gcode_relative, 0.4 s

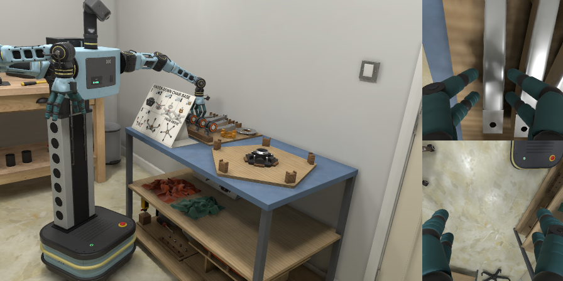R 323 -400 1045, 0 0 -100, 0 100 0, 112, tips 19 -66 131, 19 66 131, -19 66 131, -19 -66 131. L 259 724 810, 1 0 -100, 93 -37 1, 36, tips 19 26 131, 19 -26 131, -19 -27 131, -19 27 131. Base. Camera 1371 -1306 1398, -42 85 -31, 88 46 7

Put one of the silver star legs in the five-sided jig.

T2 G91 G1 X0.7 Y-0.5 Z-13.2 A0.0 B0.0 C0.0 S36.7
